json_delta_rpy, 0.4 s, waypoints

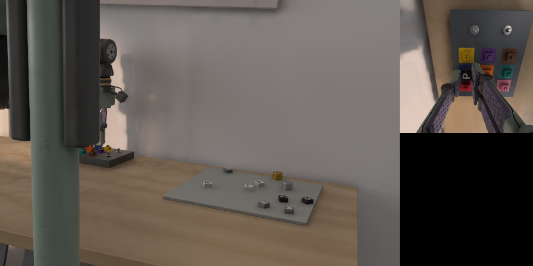R 850 267 772, 0 0 -100, -100 3 0, 17. Base. Camera -241 -390 1027, 94 30 -18, 32 -95 6

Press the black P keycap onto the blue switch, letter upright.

{"arm": {"position": {"x": 0.4, "y": -0.9, "z": 2.0}, "rotation": {"roll": 0.0, "pitch": 0.1, "yaw": 0.0}, "grip": 0.23}}
